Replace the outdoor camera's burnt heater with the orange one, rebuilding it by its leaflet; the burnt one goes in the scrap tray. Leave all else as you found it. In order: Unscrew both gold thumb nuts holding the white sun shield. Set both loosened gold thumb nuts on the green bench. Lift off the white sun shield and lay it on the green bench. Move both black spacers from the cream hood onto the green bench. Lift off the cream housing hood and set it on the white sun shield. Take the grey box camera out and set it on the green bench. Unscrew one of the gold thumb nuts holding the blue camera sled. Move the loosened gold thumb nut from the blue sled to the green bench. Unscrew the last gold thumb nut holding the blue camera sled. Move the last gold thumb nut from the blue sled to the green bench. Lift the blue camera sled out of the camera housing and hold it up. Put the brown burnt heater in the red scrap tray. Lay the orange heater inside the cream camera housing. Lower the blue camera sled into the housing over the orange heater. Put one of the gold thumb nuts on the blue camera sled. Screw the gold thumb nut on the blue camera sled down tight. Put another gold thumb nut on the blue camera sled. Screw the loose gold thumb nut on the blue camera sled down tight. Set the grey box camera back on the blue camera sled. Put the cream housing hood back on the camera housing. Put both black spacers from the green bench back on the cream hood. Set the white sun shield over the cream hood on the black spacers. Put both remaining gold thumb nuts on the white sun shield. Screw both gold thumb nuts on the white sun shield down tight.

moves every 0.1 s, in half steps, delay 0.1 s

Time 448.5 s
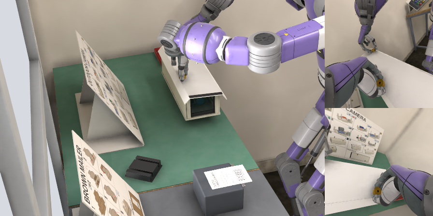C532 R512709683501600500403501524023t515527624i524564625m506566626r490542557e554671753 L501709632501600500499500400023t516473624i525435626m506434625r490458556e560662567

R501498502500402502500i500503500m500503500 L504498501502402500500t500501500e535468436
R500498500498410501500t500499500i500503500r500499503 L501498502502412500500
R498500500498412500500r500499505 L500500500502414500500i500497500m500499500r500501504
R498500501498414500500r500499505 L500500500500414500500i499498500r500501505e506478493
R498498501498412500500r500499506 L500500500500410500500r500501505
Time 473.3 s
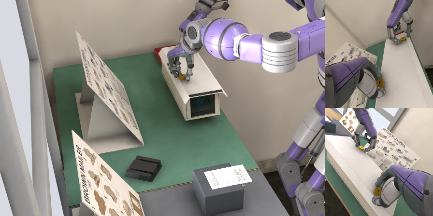C532 R513709683500600501423501436031t515524624i524569625m506570626r490540564e567662765 L502709632501600499579499439031t515476624i523430625m506430625r490460564e566654558

R498498500498408500500t500501500r500500501 L498500501500408500500
R498500500498402500500 L498500501500400500500
R500500500500396500500e452512466 L498500500500394502500
R500500498500388500500 L500500502500388502500
R500498498498386500500 L500500500498386500500e460506593
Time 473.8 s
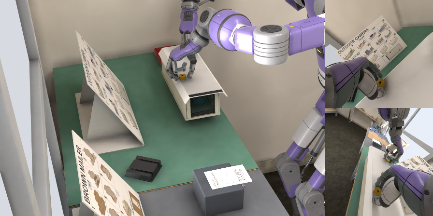C532 R513709683500600501499501400030t515525624i524569625m506570626r490540566e559665759 L501709632500600500598500521030t515476624i524431625m506431625r490460565e558654571

R500500498498384500500 L500500500499384498500r500500501
R498500500500388500500 L500500500499388498500e472484602
R500500500500410500500t500504500i500495500m500494500 L501502502498410500500t500496500i500504500m500504500e481466588
R500500500502448500500 L502498500498448501500
R502502500502480500500t500504500i500495500m500494500 L502500500498480500500t500496500i500504500m500504500e496484524
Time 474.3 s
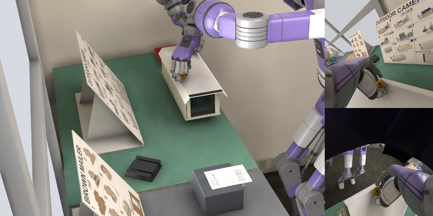C532 R513709683501600499578499437026t515526624i524567625m506567626r490540566e544668743 L501709632500600500544500590027t515474624i524433625m506433625r490460566e552651592

R502500499502494500500t500499500i500495500m500494500 L502498500500494498500t500502500i500504500m500504500
R500500500502496500500i500495500m500494500 L500498500500496500500i500504500m500504500e501486506
R500500500500496500500t500499500i500495500m500494500 L500500498500496500500i500504500m500505500e501490502
Rt500505499i499498499m500497498 L500500500500496500500i500505500m500499500
R500500502500498500500t501514496i498494497m499494496r500501498 Lt500499500i500501500m501500500
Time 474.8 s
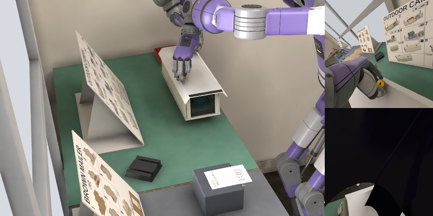C532 R513709683501600500582499442020t515525625i524561626m507560626r490540566e544668742 L501709632500600500538500593022t515475624i524438625m506439625r490460566e552648594

R498500501t502524493i498490496m499490495r500500497 Lt501489498i499504498m500504498r500500499
Rt503527491i498487495m499487494r500500497 Lt502481495i498508497m500510496r500500497
Rr500500497 Lt502479494i498510497m499511496
Ri497486495m499487494r500500497 Lt501483495i499508497m499509496r500500497
Rr500500497 Li499509497m499509496r500500497
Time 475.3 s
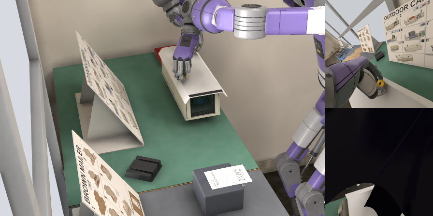C532 R513709683501600500582500443016t515529624i524561625m506559625r490540562e544668742 L501709632500600500537500593017t515472624i524439625m506439625r490460564e552648594

Rm500487494r500501497 L502498500r500500497
R500500502 Lr500500497
Rr500501497
Lt501481494i498510497m500510496r500499497
Lt501478493i497512496m500511495
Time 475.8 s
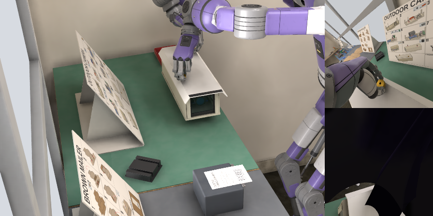C532 R513709683501600500582500443016t515529624i523561625m507559625r490541557e544668742 L501709632500600500537500593017t516472624i524439625m505439625r490460559e552648594

R501500502500506500500r500501499 L500498502500506500500t501476491i497513495m500512494r500499498
R501500502500534500500e518492527 L500498502500532500500r500499498
R500500502502562500500 L500498500500562500500
R500500502501578502500 L502496500500578500500t501479493i498511496m500511495r500499499
R500500502500582502500 L500498500500580498500t501477493i498512496m500512495r500498499
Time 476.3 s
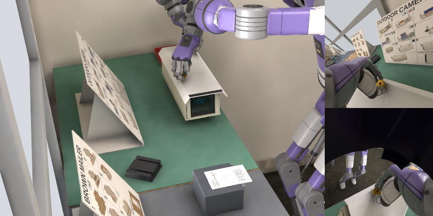C532 R513709683500600501563500422016t511529624i523560625m507560626r490542556e549667749 L501709632500600499562501578017t515471624i524439625m506439625r490458556e554646586

R500500502498584500500 L500498502502582499500t501476492i498513495e522486431
R498500501498584500500t510525491i498488496m498485493r500501500 L501498502502584500500
R498500501500584500500 L501498502502582500500m499513494
R498500501500580502500t513525491m498484492 L500498502500576500500e528498441
R502500500500480500500 L500500500500480500500
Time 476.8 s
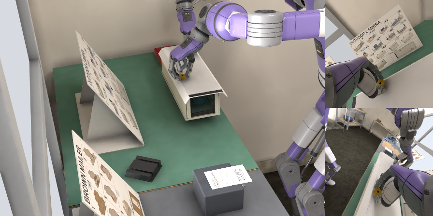C532 R512709683500600501495501400015t508530623i524560625m505559625r490543556e562664761 L501709632500600500599500517016t515471624i524440625m506439625r490456555e560645569

Rt515525491i497486494m500488494
hold
R506500499500498500500m501491496
R506500499
R506500501500510498500 L502500500500508500500t503482494i497509497m500510496
